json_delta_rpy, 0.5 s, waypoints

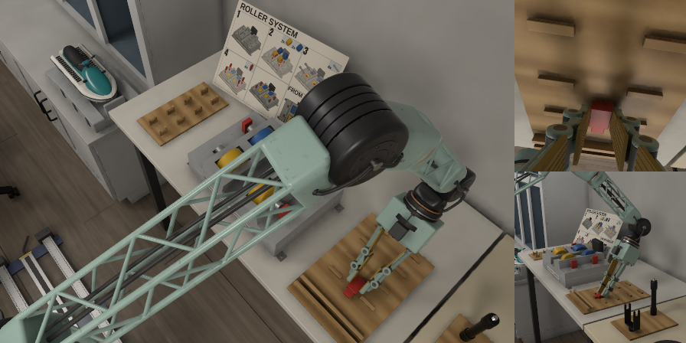R 716 -233 31, -58 0 -82, 1 -100 0, 29. Camera 230 -343 1092, 39 41 -82, 75 -66 2

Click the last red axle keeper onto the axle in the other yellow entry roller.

{"arm": {"position": {"x": 3.3, "y": 2.5, "z": 11.9}, "rotation": {"roll": -0.5, "pitch": -0.2, "yaw": -0.5}, "grip": 0.11}}
